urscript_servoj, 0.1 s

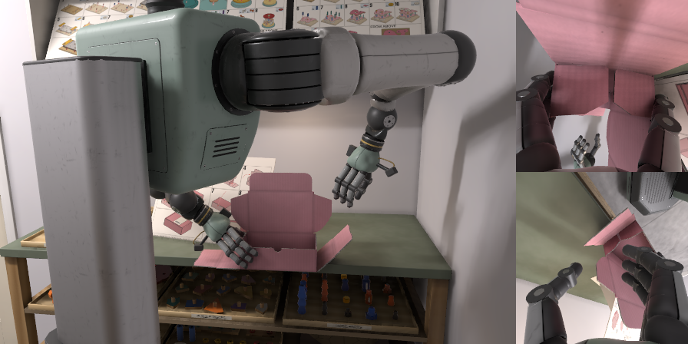R joints 95 27 -105 80 -65 20 -28, 599 -88 196, -5 31 -95, -99 9 8, 57, tips 0 -38 145, 23 37 146, 0 37 146, -23 37 146. L joints 53 66 -113 119 10 -16 -36, 426 149 40, 50 -59 -64, 76 65 -1, 126, tips 0 84 141, 23 -67 147, 0 -69 147, -23 -70 146. Torso joints 860. Base. Camera -431 -592 508, 76 62 -21, 63 -78 -2
servoj([1.6650, 0.4751, -1.8346, 1.3958, -1.1279, 0.3469, -0.4941]) # right
rq_move(139) # right
set_thumb([0.000, -0.038, 0.145]) # right
set_index([0.023, 0.037, 0.146]) # right
set_middle([0.000, 0.037, 0.146]) # right
set_ring([-0.023, 0.037, 0.146]) # right
servoj([0.9272, 1.1570, -1.9661, 2.0751, 0.1795, -0.2729, -0.6204]) # left
rq_move(0) # left
set_thumb([0.000, 0.084, 0.141]) # left
set_index([0.023, -0.067, 0.147]) # left
set_middle([0.000, -0.069, 0.147]) # left
set_ring([-0.023, -0.070, 0.146]) # left
set_torso([0.860])
set_base([0.000, 0.000, 0.0000])

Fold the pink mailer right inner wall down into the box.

servoj([1.6241, 0.5122, -1.8232, 1.3733, -1.1137, 0.3641, -0.3281]) # right
rq_move(138) # right
set_middle([0.000, 0.037, 0.147]) # right
servoj([0.9221, 1.1516, -1.9672, 2.0666, 0.1861, -0.2691, -0.6227]) # left
rq_move(11) # left
set_thumb([0.000, 0.071, 0.147]) # left
set_index([0.023, -0.060, 0.148]) # left
set_middle([0.000, -0.065, 0.148]) # left
set_ring([-0.023, -0.063, 0.148]) # left
set_torso([0.862])
set_base([0.000, 0.000, 0.0003])
